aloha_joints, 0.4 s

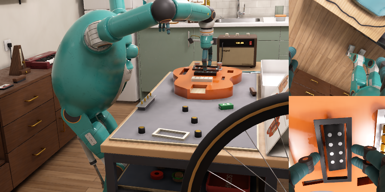R joints 124 58 -93 96 112 -73 -20, 517 -92 956, 0 13 -99, 17 98 13, 51, tips 0 -36 145, 12 31 146, -12 32 146. L joints 75 139 -48 122 -54 85 -57, 289 452 1055, 0 0 -100, 34 -94 0, 126, tips 0 75 145, 12 -74 147, -12 -74 147. Torso joints 419. Base. Camera 468 -1771 1324, -14 95 -29, 99 13 -4
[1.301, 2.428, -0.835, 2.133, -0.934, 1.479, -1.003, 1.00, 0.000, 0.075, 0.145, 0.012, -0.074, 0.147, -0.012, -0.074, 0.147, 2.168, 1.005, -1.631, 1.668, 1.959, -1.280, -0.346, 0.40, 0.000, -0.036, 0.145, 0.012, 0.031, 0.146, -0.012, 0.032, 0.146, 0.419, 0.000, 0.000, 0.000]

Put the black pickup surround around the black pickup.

[1.301, 2.428, -0.835, 2.133, -0.934, 1.479, -1.003, 1.00, 0.000, 0.075, 0.145, 0.012, -0.074, 0.147, -0.012, -0.074, 0.147, 2.153, 0.995, -1.636, 1.673, 1.941, -1.270, -0.345, 0.29, 0.000, -0.030, 0.144, 0.012, 0.027, 0.146, -0.012, 0.028, 0.146, 0.419, 0.000, 0.000, 0.000]
